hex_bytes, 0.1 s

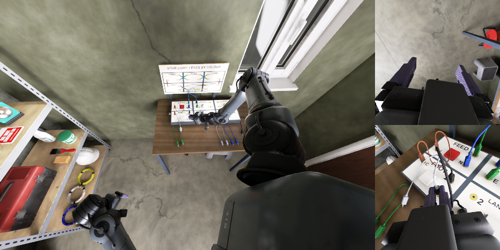R 27 795 587, -64 59 49, 61 0 80, 12. L -332 718 -8, 0 100 0, 36 0 93, 94. Base. Head -69 57. Camera 1669, 0 84 54, 100 0 0

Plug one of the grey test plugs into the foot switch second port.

7FA803809800800800FFF800800800800800800000800800800800800
